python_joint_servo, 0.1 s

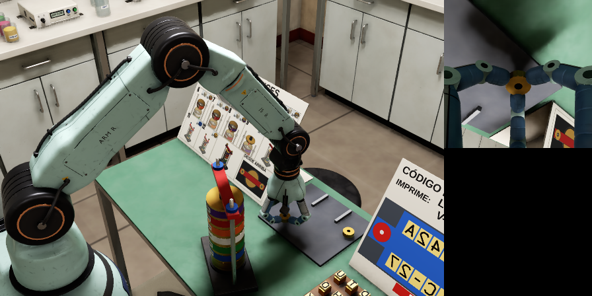R joints 14 42 98 1 36 -119, 511 -131 39, 1 -1 -100, -24 97 -1, 21, tips 0 -18 131, 16 9 132, -16 9 132. Torso joints 321. Base. Camera -131 -763 922, 47 65 -59, 79 -61 -4
arm.servo_j([0.247, 0.725, 1.709, 0.023, 0.632, -2.083])
arm.gripper.move(0.021)
arm.move_thumb(0.000, -0.018, 0.131)
arm.move_index(0.016, 0.009, 0.132)
arm.move_middle(-0.016, 0.009, 0.132)
torso.move(0.321)
base.move(0.000, 0.000, 0.000)

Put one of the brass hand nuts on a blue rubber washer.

arm.servo_j([0.242, 0.620, 1.755, 0.019, 0.695, -2.169])
arm.gripper.move(0.006)
arm.move_thumb(0.000, -0.014, 0.128)
arm.move_index(0.007, 0.004, 0.126)
arm.move_middle(-0.008, 0.005, 0.126)
